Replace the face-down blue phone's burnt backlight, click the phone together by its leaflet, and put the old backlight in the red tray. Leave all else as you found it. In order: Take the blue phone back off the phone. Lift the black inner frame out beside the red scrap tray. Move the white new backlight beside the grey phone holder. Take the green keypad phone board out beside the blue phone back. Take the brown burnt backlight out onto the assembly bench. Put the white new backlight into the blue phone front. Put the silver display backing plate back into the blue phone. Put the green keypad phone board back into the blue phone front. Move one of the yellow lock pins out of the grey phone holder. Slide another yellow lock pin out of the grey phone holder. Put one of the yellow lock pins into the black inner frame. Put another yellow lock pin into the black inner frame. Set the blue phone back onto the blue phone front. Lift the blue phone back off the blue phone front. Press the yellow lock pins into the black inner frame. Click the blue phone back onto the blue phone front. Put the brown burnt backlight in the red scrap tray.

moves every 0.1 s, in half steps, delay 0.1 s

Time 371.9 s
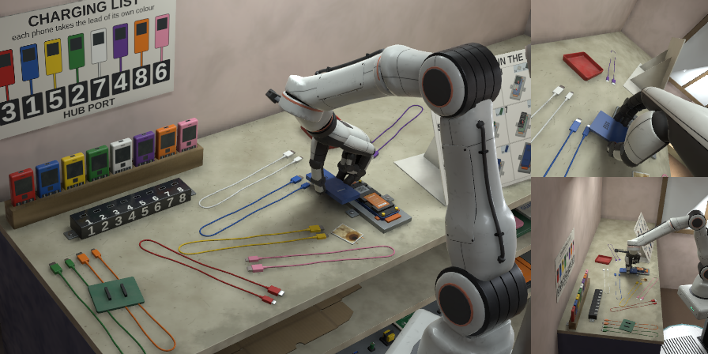C534 R563770648500600500579500562045t522535677i534602678m509601676r486561580l469559572e593653551

R502502498
R502496498
R502488498
R502484500
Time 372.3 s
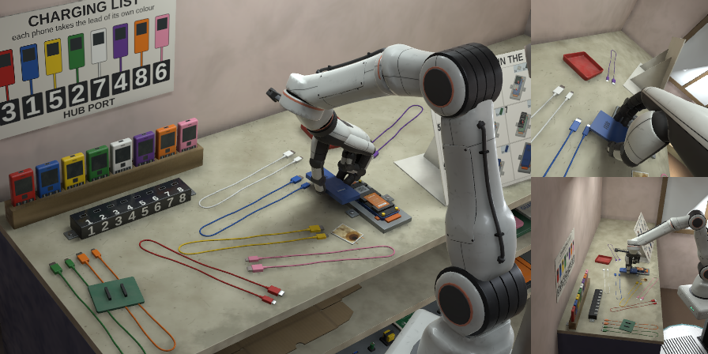C534 R563769647499600499579501562046t522536677i534603678m509602677r486561580l469559572e593653551

R504484500
R518492493
R535498485502500498500
R557500478504500498500
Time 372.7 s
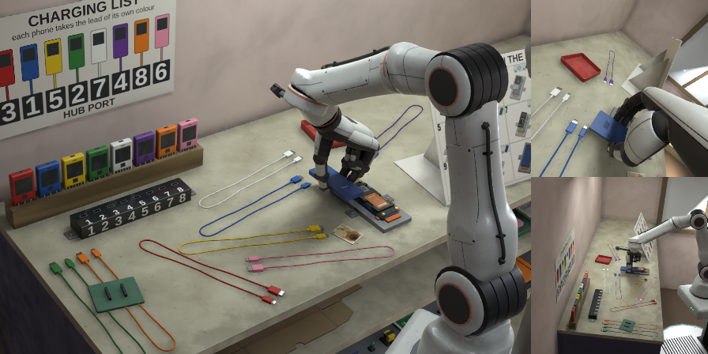C534 R566767647499600499579501562046t521536677i534603678m509602677r486561580l469559572e595652549

R568500473504500498500
R570504473502500496500
R563506477502500496500
R549506482
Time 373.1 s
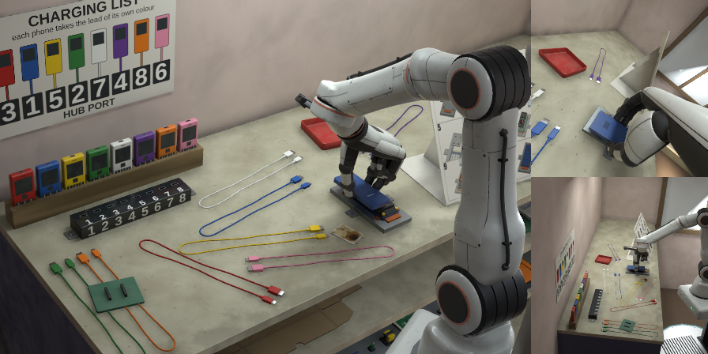C534 R580768641501600501578498562046t521536677i534603678m509602677r486561580l469559572e602649542

R533506488
R516504495
Rt505540486m499481494
hold
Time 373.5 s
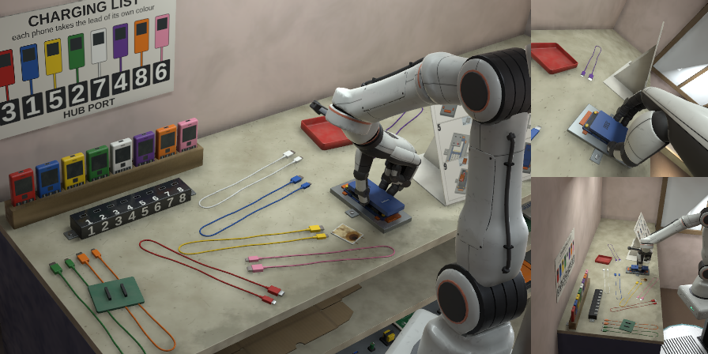C534 R586769640501600502578498562046t521536677i534603678m509602677r486561580l469559572e605648539

hold
hold
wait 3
Rt505539487
hold
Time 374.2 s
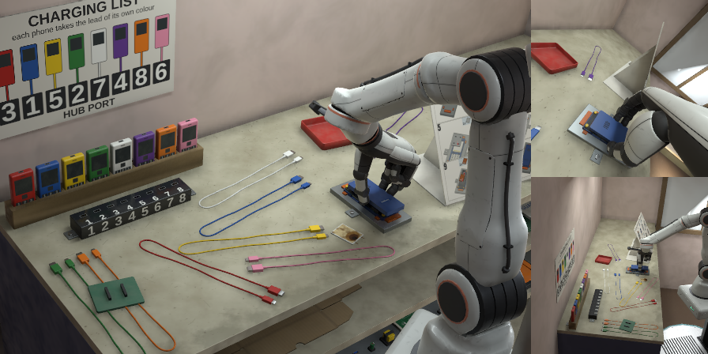C534 R586769640502600502579497562046t522536677i534603678m509602677r486561580l469559572e605648539

hold
R496500504502498500500
R493502511
R493504511502498498500
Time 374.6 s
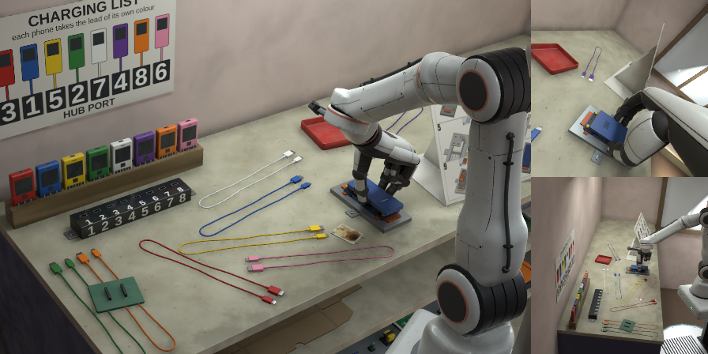C534 R586769640502600502578497563046t522536677i534603678m509602677r486561580l469559572e604648539

R497506508
R500504504500498500500
R502502502
R500502500
